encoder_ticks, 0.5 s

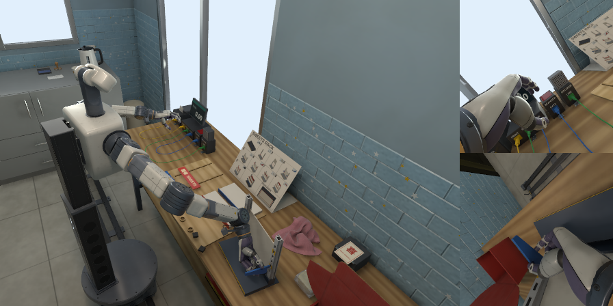R joints 53 87 -91 77 44 -67 -83, 296 -824 113, -1 -99 -12, -30 11 -95, 16, tips 14 25 124, 15 67 125, 6 45 62, -10 43 56, -22 41 51. L joints 25 64 -41 112 25 -16 44, 588 239 192, 53 -31 -79, -73 31 -61, 64, tips 15 -7 124, 24 -86 126, 6 -87 125, -10 -40 66, -22 -39 60. Torso joints 743. Base. Camera -315 -1251 1176, 57 60 -57, 75 -66 6
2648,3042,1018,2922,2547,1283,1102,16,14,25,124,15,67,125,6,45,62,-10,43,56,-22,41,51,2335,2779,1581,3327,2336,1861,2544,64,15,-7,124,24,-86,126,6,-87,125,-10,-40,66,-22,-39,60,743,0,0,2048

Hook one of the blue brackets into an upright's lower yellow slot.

2652,3025,1025,2895,2549,1288,1092,1,17,42,120,17,50,121,6,45,62,-11,44,56,-21,41,51,2336,2779,1581,3327,2336,1861,2544,64,15,-7,124,24,-86,126,6,-87,125,-10,-40,66,-21,-39,60,743,0,0,2048
